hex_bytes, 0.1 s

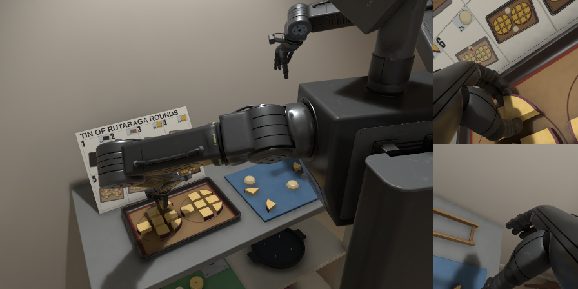R 198 352 1043, 0 100 0, -14 0 99, 81, tips 13 -10 103, 18 89 104, 3 90 105, -11 90 102, -24 88 86. L -233 738 852, 0 100 0, 62 0 -78, 28, tips 13 -19 104, 20 -63 105, 5 -58 104, -8 -36 47, -18 -35 43. Base. Camera 781, -3 51 86, 100 6 0

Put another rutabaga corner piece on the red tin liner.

8008008008008008000008008008008008008008008008008008008008008008007FB80384C800800800D56800800800800800800800800800800800800800800800800800800
